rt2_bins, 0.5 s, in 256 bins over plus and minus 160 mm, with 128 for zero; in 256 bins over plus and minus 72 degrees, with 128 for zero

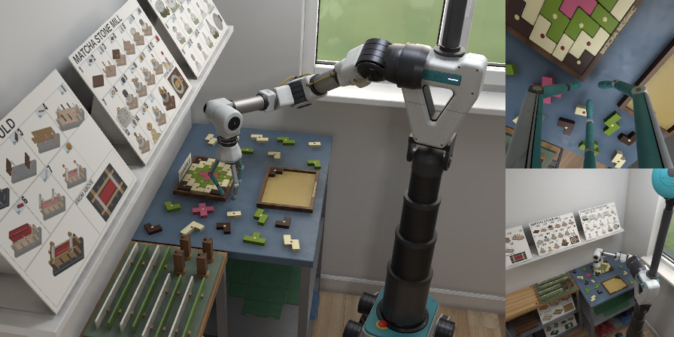R 246 -605 925, -1 1 -100, -34 94 1, 40, tips 0 -26 199, 23 13 200, -23 13 200. Base. Camera 1788 285 2198, -74 -39 -55, -46 89 0

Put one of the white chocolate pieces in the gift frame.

0 222 106 127 128 128 115 198 128 128 128 128 128 128 128 128 128 128 128 128
